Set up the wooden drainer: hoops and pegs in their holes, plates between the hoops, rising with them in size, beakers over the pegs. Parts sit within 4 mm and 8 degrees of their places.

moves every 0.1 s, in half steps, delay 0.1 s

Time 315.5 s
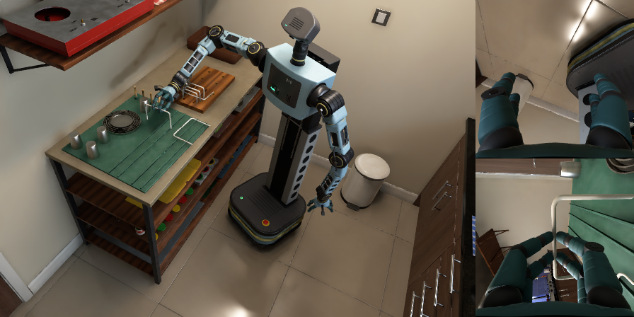C546 R421778585460520411508598518000t518492631i519509631m481509631r481492630e490728686 L655910550520595524402519507112t519566631i519434631m481434631r481566631e644782533

B567530503
B567530503
B568530503
B568530503
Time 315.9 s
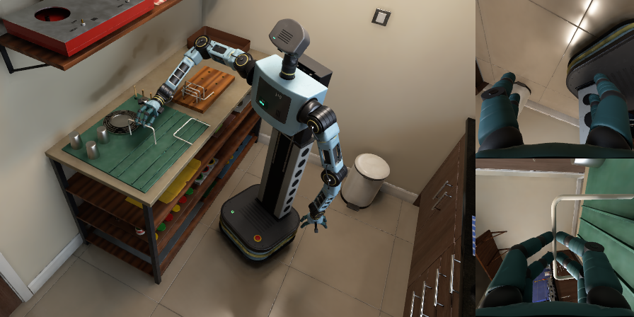C546 R408778559461520410508598518000t518492631i519509631m481509631r481492630e475728656 L642910525520595524402519506112t519566631i519434631m481434631r481566631e631782504

B567530503
B566529503
B565528502
B563527502
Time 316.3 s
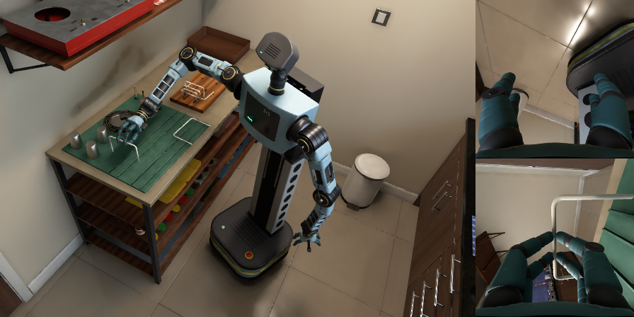C546 R394778528461520410508598518000t518492631i519509631m481509631r481492630e460728626 L629910496520595525402519506112t519566631i519434631m481434631r481566631e617782476

B561527503
B559526503
B556525503
B554524502
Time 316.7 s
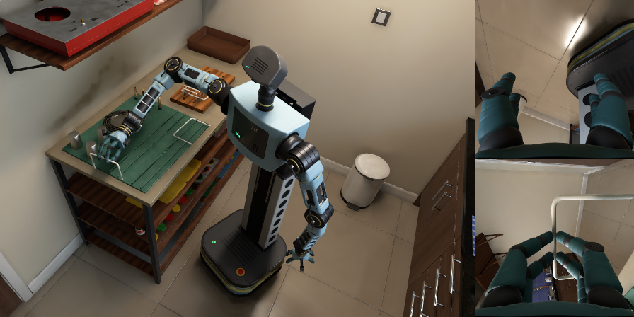C546 R382778501462520410508598518000t518492631i519509631m481509631r481492630e447728600 L617910471520595525402519505112t519566631i519434631m481434631r481566631e606782451

B551523502
B548521502
B544520502
B541518502
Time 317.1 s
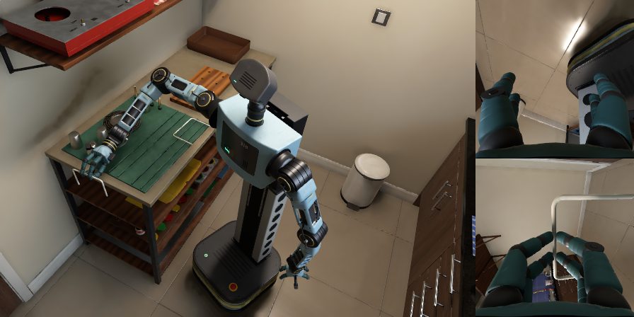C546 R372778476463520409508598518000t518492631i519509631m481509631r481492630e437728578 L607910448520595525402519504112t519566631i519434631m481434631r481566631e596782430

B537516502
B533514502
B528513501
B524511501
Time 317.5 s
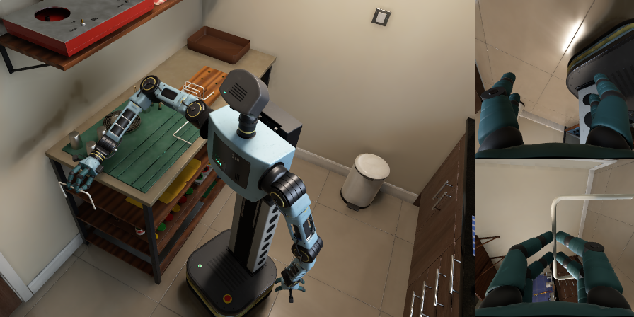C546 R366778463463520409508598518000t518492631i519509631m481509631r481492630e430728563 L601910436520595525402519504112t519566631i519434631m481434631r481566631e590782416

B520509501
B516507501
B511505500
B507503500
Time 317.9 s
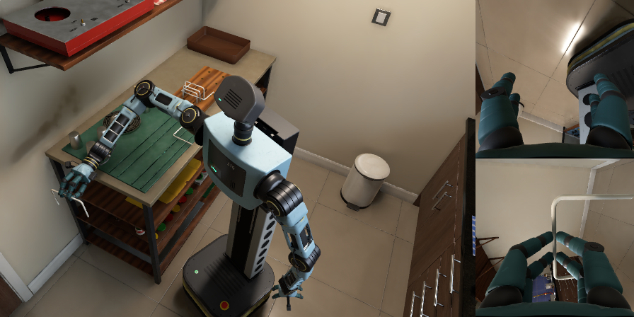C546 R363778455463520409508598518000t518492631i519509631m481509631r481492630e427728555 L598910429520595525402519503112t519566631i519434631m481434631r481566631e587782409

hold
hold
R509498530502506494500
R516500559506510487500
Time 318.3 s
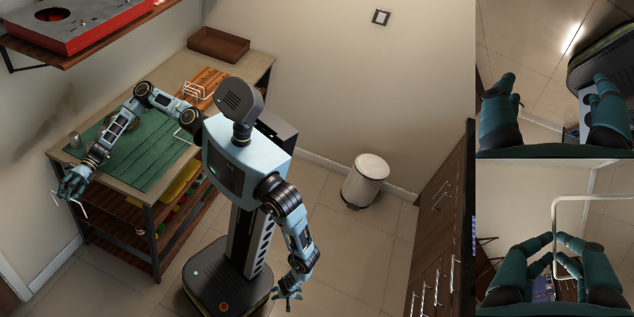C546 R363778457462521410510598519000t518492631i519509631m481509631r481492630e427727555 L598910428520595525402519503112t519566631i519434631m481434631r481566631e587782408

R526500595510516478500
R534500617511520473500
R537500633514524470500
R538502638515526468500
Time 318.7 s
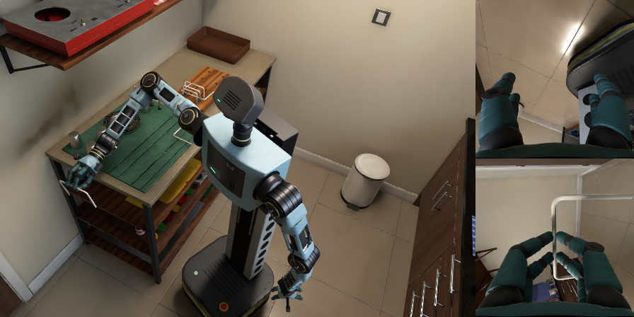C546 R368778477456533416527594523000t518492631i519509631m481509631r481492630e436717564 L598910428520595525402519503112t519566631i519434631m481434631r481566631e587782408

R538502638515526468500
R538502638513524467500
R538502638513524467500e561406508
R535502638516524467500e553406494
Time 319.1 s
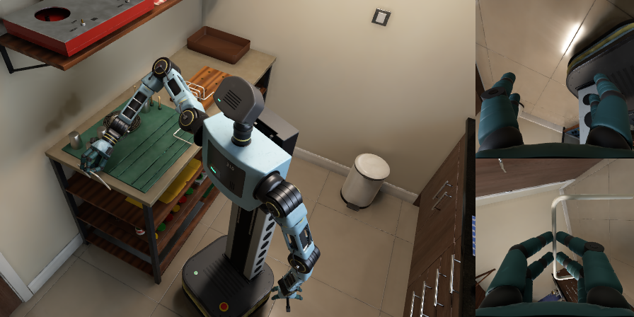C546 R375779500452547426547585524000t518492631i519509631m481509631r481492630e447702569 L598910428520595525402519503112t519566631i519434631m481434631r481566631e587782408

R535502638516524467500
R535500638516524467500
R537500640515526466500
R535502638515526466500
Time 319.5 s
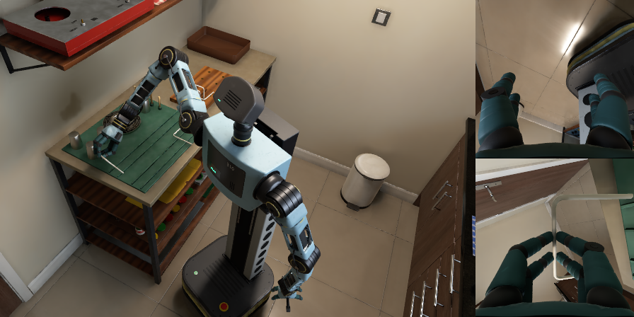C546 R381780523452562438565573522000t518492631i519509631m481509631r481492630e454688565 L598910428520595525402519503112t519566631i519434631m481434631r481566631e587782408

R533502637515526468500e503440458
R534504633515524468500e496454463
R536506618514522470500
R535512603511522473500
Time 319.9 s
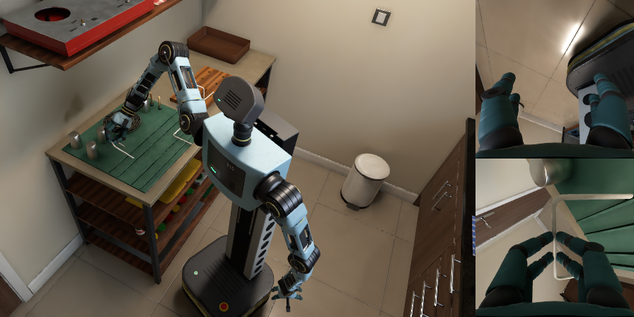C546 R387781544457574449579558517000t518492631i519509631m481509631r481492630e454679559 L598910429519595525402519503112t519566631i519434631m481434631r481566631e586782408

R535516587512522476500
R535518577510520478500
R535518572510520478500
R536520570510520478500
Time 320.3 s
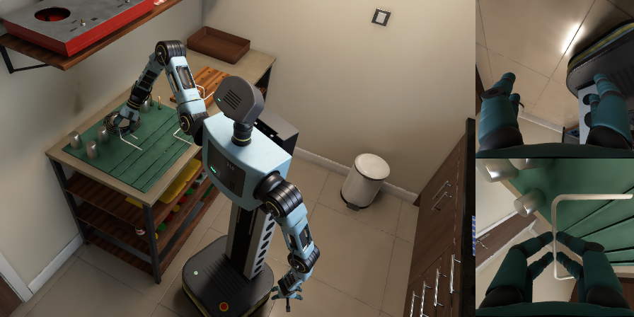C546 R392784556461581457587548511000t518492631i519509631m481509631r481492630e451677555 L598910429519595525402519503112t519566631i519434631m481434631r481566631e586782408

R536520570510520478500e480504489
R536520570509520479500
R535520569509520479500e468510485
R533520570509520479500e461514481
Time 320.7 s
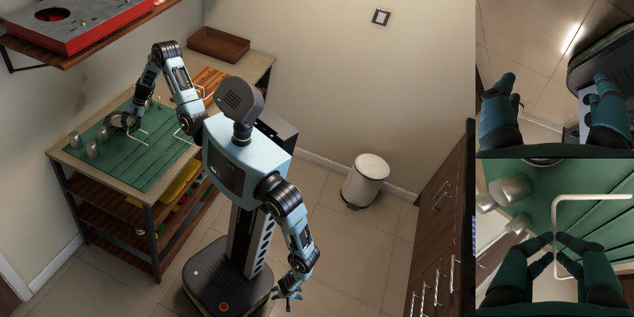C546 R399788570467588466594535502000t518492631i519509631m481509631r481492630e447678554 L598910428520595525402519503112t519566631i519434631m481434631r481566631e586782408

R535520569510518478500e461518484
R535520569510518478500
R535518569510518478500
R536520570509520479500
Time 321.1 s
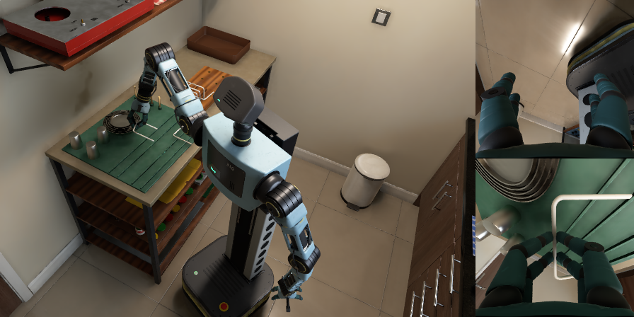C546 R404791580475593472597525494000t518492631i519509631m481509631r481492630e441682552 L598910428520595525402519503112t519566631i519434631m481434631r481566631e587782408

R536520570509520479500
R533520570509520479500
R535520569509520479500
R535520569510520478500
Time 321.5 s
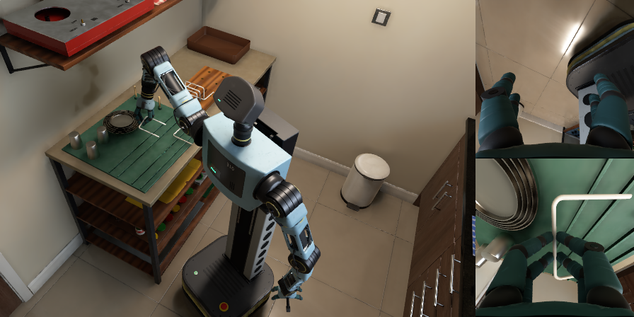C546 R410795592484596479598513484000t518492631i519509631m481509631r481492630e437687553 L598910429520595525402519503112t519566631i519434631m481434631r481566631e587782408

R535520569510520478500
R535520569510520478500e485544516
R535520569509518479500
R535520569509518479500
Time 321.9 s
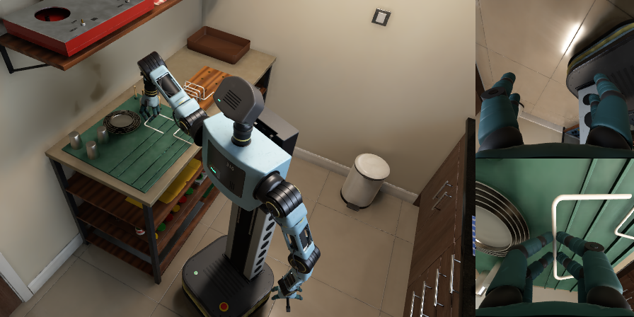C546 R417799605495599485596500472000t518492631i519509631m481509631r481492630e434695555 L598910429520595525402519503112t519566631i519434631m481434631r481566631e587782408

R536520570509518479500
R535520569512520479500
R535520569512520479500
R533520568511520480500
